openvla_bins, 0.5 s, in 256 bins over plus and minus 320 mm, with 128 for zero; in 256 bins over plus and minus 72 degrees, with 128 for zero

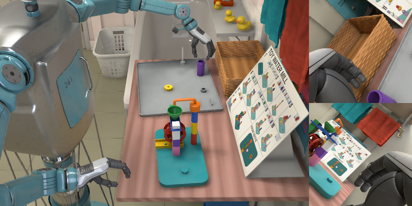R -106 229 1103, 67 47 58, 69 -69 -24, 36, tips 15 21 125, 21 72 125, 5 73 126. L 219 -218 1678, 4 81 59, -92 -19 33, 42, tips 15 -18 125, 21 -75 126, 4 -75 126. Base. Camera 930, -4 -81 -59

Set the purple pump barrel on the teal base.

128 128 128 128 128 128 96 128 128 128 128 128 128 128 128 128 128 135 133 128 128 128 110 128 128 128 128 128 128 128 128 128 128 128 128
